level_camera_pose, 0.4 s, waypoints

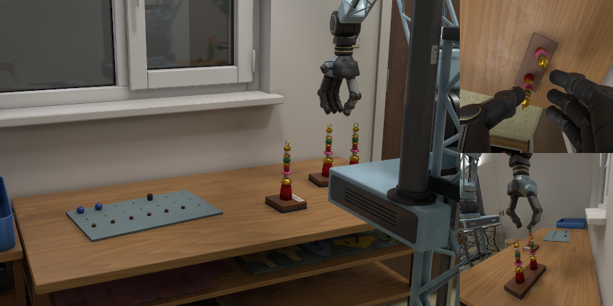R 370 368 1948, -1 100 0, -60 0 80, 31, tips 0 -29 176, 30 27 178, 0 26 178, -30 27 178. Base. Camera 629, 0 26 97, 100 0 0
R593592737499600500440500580031t500500500i500500500m500500500r500500500 B500500500

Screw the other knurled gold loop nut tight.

R587593735500600500403500524032
